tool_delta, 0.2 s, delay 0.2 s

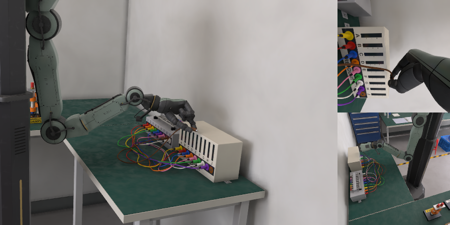R 129 476 1589, 70 57 -44, 66 -27 70, 0, tips 20 43 148, 22 69 150, 8 54 76, -14 52 67. Base. Camera 663, 2 26 97, 100 -8 0

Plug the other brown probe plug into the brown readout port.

R493472511481507484500t504530487i506469485m500500500r500500500 B500500500
